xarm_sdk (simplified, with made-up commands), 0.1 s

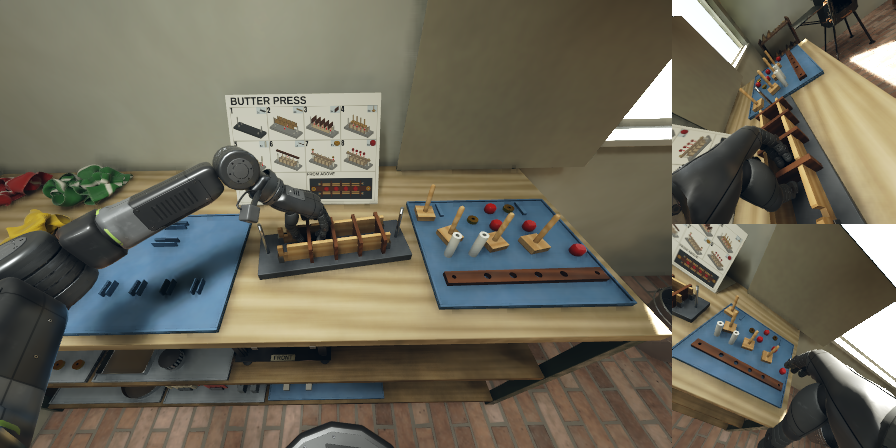R 370 -435 259, 0 0 -100, 100 0 0, 96, tips 15 -12 123, 21 106 124, 4 106 125, -13 107 122, -28 104 102. L 528 112 66, 0 -4 -100, -30 95 -3, 26, tips 15 -26 125, 24 -68 126, 7 -67 126, -10 -41 61, -22 -41 55. Base. Head 6 37. Camera 153 7 498, 69 8 -72, 10 -99 -2
right.set_servo_cartesian([369.6, -435.0, 259.2, -179.9, -0.1, 90.0])
right.set_gripper_position(850)
right.move_thumb(14.9, -12.0, 123.1)
right.move_index(21.1, 105.7, 124.2)
right.move_middle(4.0, 106.3, 125.3)
right.move_ring(-12.5, 106.7, 121.6)
right.move_little(-28.1, 104.4, 102.2)
left.set_servo_cartesian([528.0, 112.5, 65.6, -178.1, -0.7, -162.4])
left.set_gripper_position(233)
left.move_thumb(15.0, -25.9, 124.6)
left.move_index(24.0, -67.7, 125.6)
left.move_middle(6.6, -66.7, 125.6)
left.move_ring(-9.9, -40.9, 60.8)
left.move_little(-22.0, -40.7, 55.2)
base.move(0.0, 0.0, 0.0)
head.move(5.7, 37.1)

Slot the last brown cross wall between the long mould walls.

right.set_servo_cartesian([369.7, -435.1, 259.1, -179.9, -0.1, 90.0])
left.set_servo_cartesian([527.8, 112.5, 68.6, -178.1, -0.6, -162.4])
left.set_gripper_position(238)
left.move_thumb(15.1, -25.8, 124.6)
left.move_index(23.2, -67.8, 125.4)
left.move_middle(6.6, -67.1, 125.6)
left.move_ring(-9.9, -38.9, 63.7)
left.move_little(-21.2, -39.6, 57.9)
